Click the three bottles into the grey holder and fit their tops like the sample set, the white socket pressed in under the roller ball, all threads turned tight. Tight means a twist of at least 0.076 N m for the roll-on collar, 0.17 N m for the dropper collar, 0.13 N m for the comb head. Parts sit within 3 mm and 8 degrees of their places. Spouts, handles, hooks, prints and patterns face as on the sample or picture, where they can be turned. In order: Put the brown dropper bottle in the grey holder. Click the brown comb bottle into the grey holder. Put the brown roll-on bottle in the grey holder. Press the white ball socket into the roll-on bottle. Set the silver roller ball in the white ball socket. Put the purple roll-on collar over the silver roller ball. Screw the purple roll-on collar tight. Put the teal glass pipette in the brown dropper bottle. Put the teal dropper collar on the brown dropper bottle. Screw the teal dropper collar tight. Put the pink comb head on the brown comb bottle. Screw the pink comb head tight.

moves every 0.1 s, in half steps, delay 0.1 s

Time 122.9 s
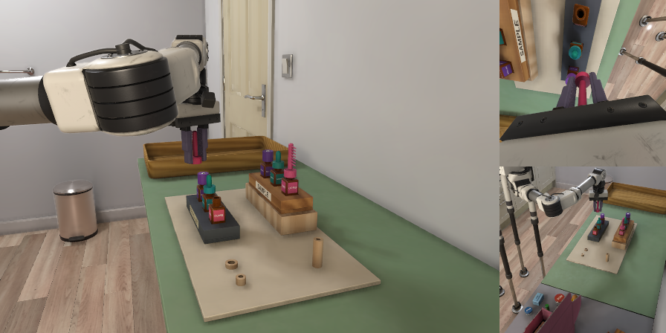C515 R470550454500600500434500425026e466506364

R525502459500400500500e489502464
R525504459500400500500
R526508460500400500500
R526512460499400498500
R525518459499400498500
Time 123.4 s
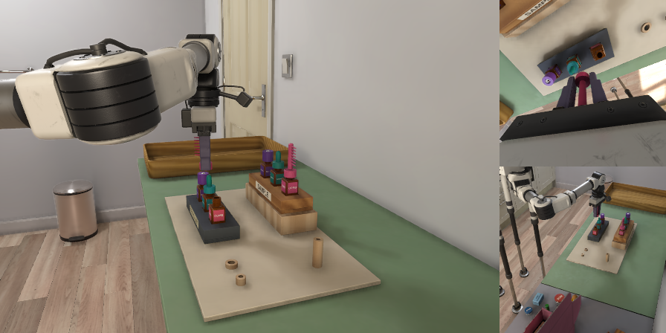C515 R476551443499600501521501402026e463506354

R523526460500404500500
R518534470500424500500
R514536481500448500500
R506524491500472500500
R502508496
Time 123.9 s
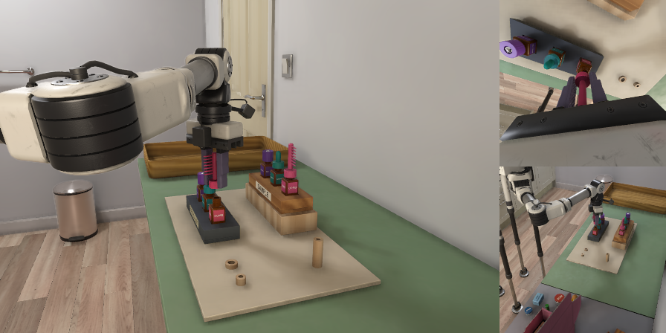C515 R482558434500600501582501443026e460512347

hold
hold
hold
hold
R498512501500496500500
R498526501500494500500
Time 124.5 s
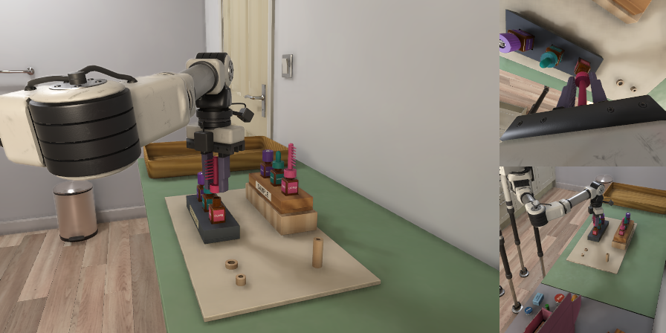C515 R482560434500600501585500447026e460513346

R498528501
R500520500
R501510502
hold
hold
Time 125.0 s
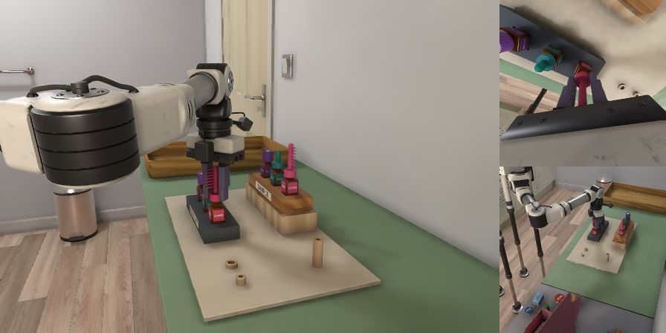C515 R482564434500600501586501449026e460515346

R500506500500534500500e499510498
R500506500500572500500
R500506500500594500500
R500506500500606500500
R500504500500612500500
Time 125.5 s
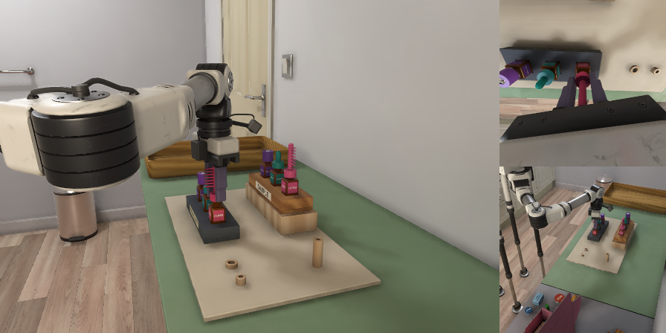C515 R482564434500600501548501412026e460516346

R500504500500614500500
R500504500500612500500e500506500
R500504500500612500500
R500504500500614500500
R500502500500614500500
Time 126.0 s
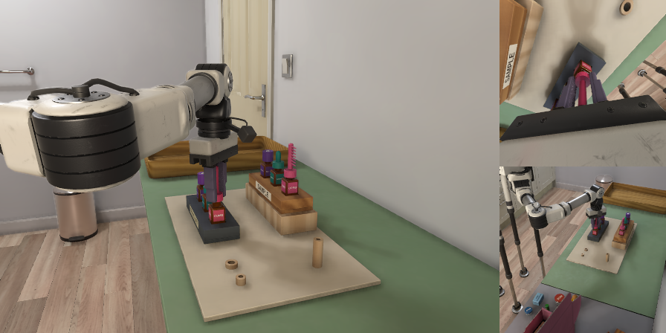C515 R482564434500600501448500414026e460516346

R500502500500612500500e500504500
R500502500500612500500
R500502500501612502500
R500500500501612502500
R500500500500612500500e500504500
